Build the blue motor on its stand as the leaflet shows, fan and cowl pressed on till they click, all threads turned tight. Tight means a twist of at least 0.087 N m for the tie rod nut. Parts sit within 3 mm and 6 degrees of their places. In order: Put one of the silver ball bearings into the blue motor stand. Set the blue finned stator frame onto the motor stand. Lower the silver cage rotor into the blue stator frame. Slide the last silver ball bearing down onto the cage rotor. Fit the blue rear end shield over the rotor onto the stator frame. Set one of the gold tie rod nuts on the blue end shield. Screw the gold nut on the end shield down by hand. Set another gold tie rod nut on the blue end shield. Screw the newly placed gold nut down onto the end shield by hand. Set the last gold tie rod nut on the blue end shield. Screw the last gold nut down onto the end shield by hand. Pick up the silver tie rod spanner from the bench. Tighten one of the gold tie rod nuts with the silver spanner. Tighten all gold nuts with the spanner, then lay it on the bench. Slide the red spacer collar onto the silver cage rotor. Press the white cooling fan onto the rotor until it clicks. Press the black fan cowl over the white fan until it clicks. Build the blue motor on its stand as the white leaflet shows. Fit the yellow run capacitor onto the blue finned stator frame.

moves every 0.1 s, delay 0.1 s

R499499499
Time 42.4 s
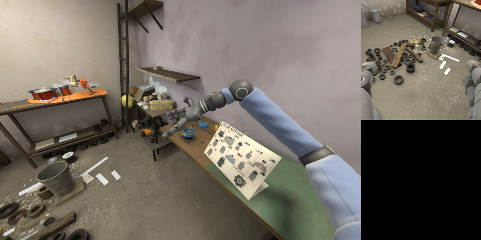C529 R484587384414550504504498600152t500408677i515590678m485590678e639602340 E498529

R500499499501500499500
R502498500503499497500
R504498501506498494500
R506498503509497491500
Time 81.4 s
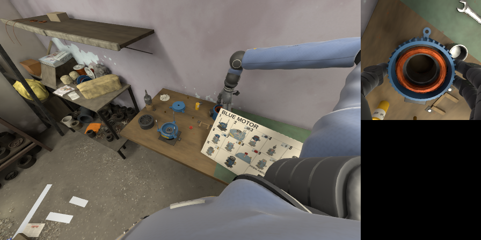C549 R574666409500600501509501400108t500434677i515564678m485564678e653541346 E480549

hold
Rt500551491i500459496m500459496
Rt500550491i500459495m500459495
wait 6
R499497499
hold
hold
R499488499
R498478499500498500500
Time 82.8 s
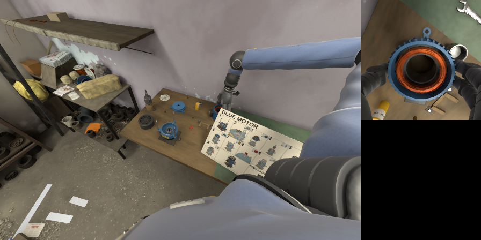C549 R574665409500600500509500400106t500435677i515563678m485563678e653541345 E480549

R493465497500495500500
R486450492500492500500e499485498
R473450486500488500500e494482503
R461459482500487500500e484482512
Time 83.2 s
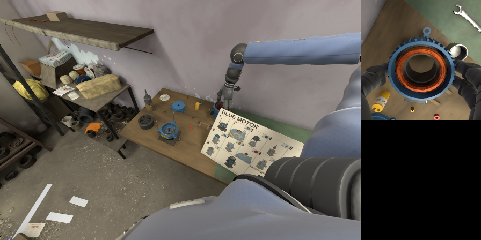C549 R569652407500600501518501402106t500435677i515563678m485563678e652536344 E480549

R455467479499487500500e480482516
R454468480499487500500e479481516
R455469479499487500500e478481516
R456469478500487501500e477480514
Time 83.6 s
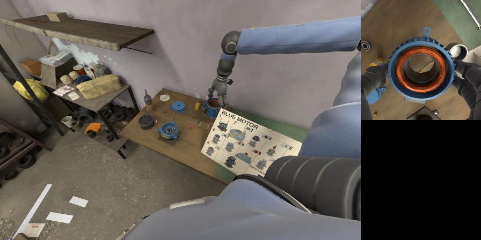C549 R551640399500600500537500407105t500435677i515563678m485563678e642527352 E480549

R456468478500487501500e475479514
R455468478499487501500e469472514
R454469478499487501500e465464512
R454468479500487500500e466467511
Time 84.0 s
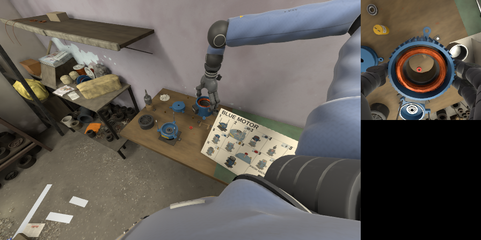C549 R532629390500600500555500416105t500435677i515563678m485563678e629514359 E480549

R455468479500487500500e468475511
R456469479499487501500e468479510
R456469479499487501500e467476508
R456468479499487501500e465477507
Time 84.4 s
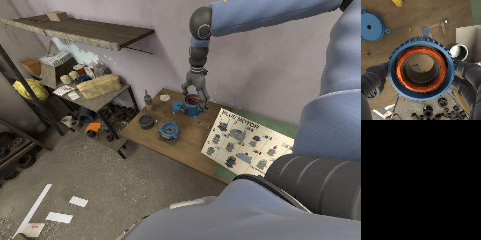C549 R513618381500600500570500429105t500435677i515563678m485563678e613502364 E480549

R455468478500487501500e465479506
R454470478500487501500e464479505
R455475479499485501500e462481505
R457482480499484500500e463486507
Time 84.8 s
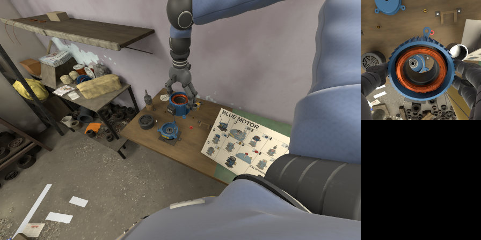C549 R494608372500600500583500444105t500435677i515563678m485563678e595492367 E480549

R468499484500485501500e470498508
R480515490500487501500e481509510
R492518495499491501500e491513509
R498511499499495501500e498510505
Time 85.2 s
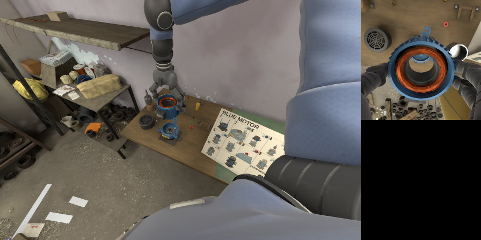C549 R482612367500600500593500464105t500435677i515563678m485563678e585493372 E480549

R500503499e501506502
Re502502500
hold
hold
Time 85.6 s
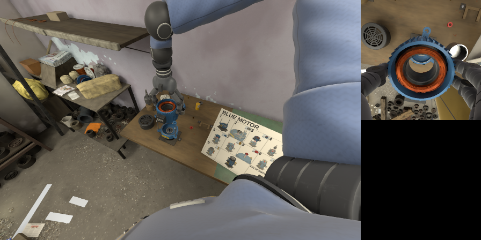C549 R481616367499600500594500466105t500435677i515563678m485563678e584495372 E480549

R500500496
R500506495499500501500
R501508496e506512504
R500505497499500501500e504509502
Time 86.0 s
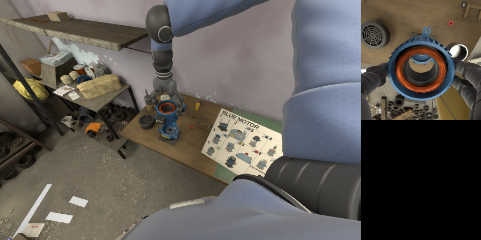C549 R482619366499600499594501466105t500435677i515563678m485563678e585498374 E480549

R499499497e504503500
R499494497e503501499
Re503501500
hold
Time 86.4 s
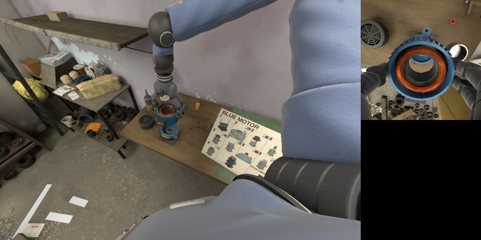C549 R482621366498600498594501466105t500435677i515563678m485563678e585499374 E480549

R500494499
hold
R500495499e504502500
R500497499e503503500
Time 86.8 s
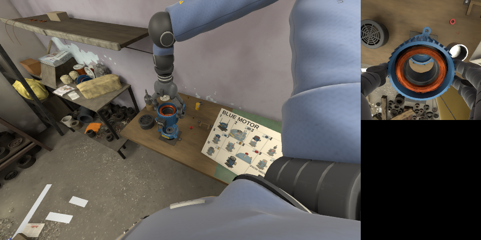C549 R482622366498600498594501466105t500435677i515563678m485563678e585499374 E480549

R499498499e503503501
R499499498e503503501
R499498498e503503501
R500499498e503502500
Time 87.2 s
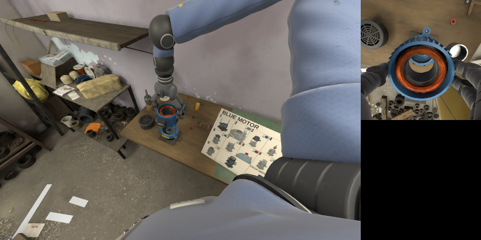C549 R482624366498600498594501466105t500435677i515563678m485563678e585501375 E480549

R500498499500500501500e503503499
Re503503500
hold
hold
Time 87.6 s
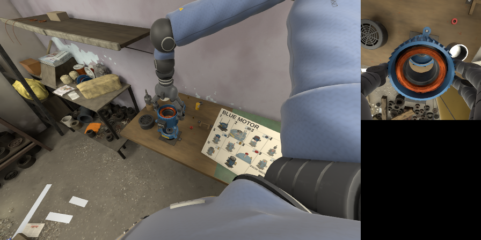C549 R482625366497600498594502466105t500435677i515563678m485563678e585501375 E480549

R499500498
R499507498e499508503
R500511499e497511504
R499511499e498511504
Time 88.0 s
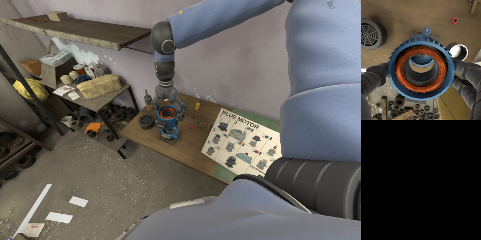C549 R482629366497600498594502466105t500435677i515563678m485563678e584504377 E480549

R499512498e497512504
R499511498e498512504
R500512498e500512504
R500512498e499513504
